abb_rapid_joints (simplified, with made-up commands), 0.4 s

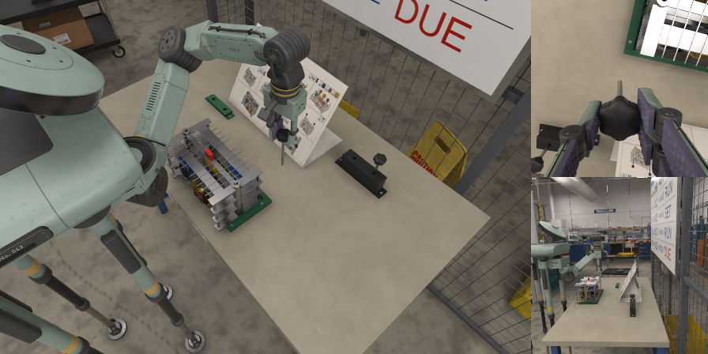R joints -35 121 58 102 -129 -110 -95, 558 -181 289, 2 0 -100, -21 98 -1, 34. Torso joints 611. Base. Camera 133 -619 958, 37 45 -81, 77 -64 0
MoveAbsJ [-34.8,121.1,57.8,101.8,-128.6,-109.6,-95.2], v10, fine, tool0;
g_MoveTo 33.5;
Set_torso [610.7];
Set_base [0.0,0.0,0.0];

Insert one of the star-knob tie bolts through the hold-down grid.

MoveAbsJ [-41.6,121.9,43.4,113.5,-141.5,-110.7,-137.2], v300, fine, tool0;
g_MoveTo 24.9;
Set_base [0.0,0.1,0.0];
